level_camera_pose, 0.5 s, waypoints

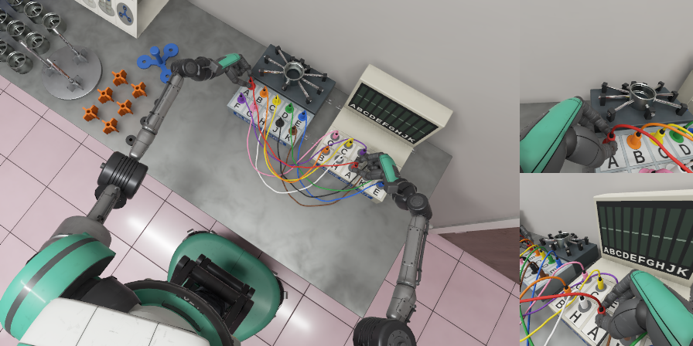R 287 975 239, -63 75 19, 27 -1 96, 2, tips 16 34 125, 16 58 126, 6 45 63, -10 43 56, -22 42 51. L -34 977 513, 60 75 -28, -43 0 -90, 2, tips 16 -34 124, 16 -58 126, 6 -45 64, -10 -43 57, -22 -41 51. Base. Camera 1877, 0 98 22, 100 0 0
R572744310437575519527499596002t500500500i500500500m500500500r500500500l500500500 L492744378560575472457500410002t500500500i500500500m500500500r500500500l500500500 B500500500

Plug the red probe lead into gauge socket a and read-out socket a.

R572745309436575518527499596000t502529487i505472487m500500501r500499501 L492745378560575473458501409000t501487496i502512496m500500499
